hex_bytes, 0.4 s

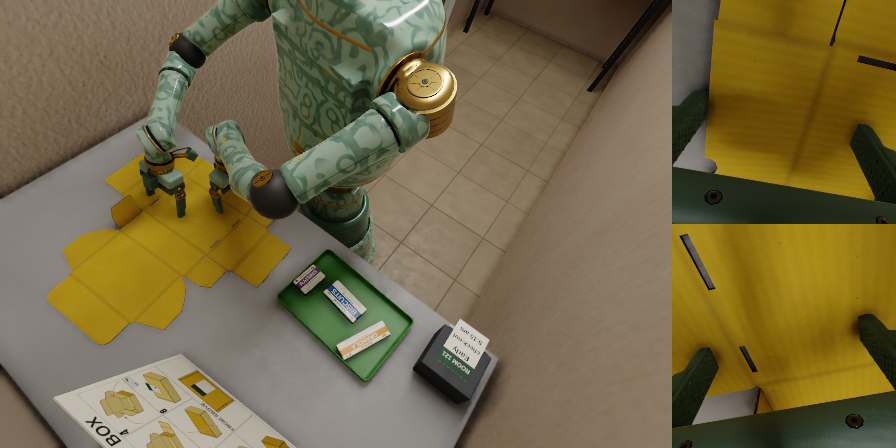R -390 860 604, -13 97 -19, 83 0 -56, 109. L -206 852 632, -3 100 -5, -55 -6 -83, 110. Base. Camera 876, 8 84 54, 100 -9 0

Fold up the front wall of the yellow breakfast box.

8008008008008008000008038926D0800800800000800800800
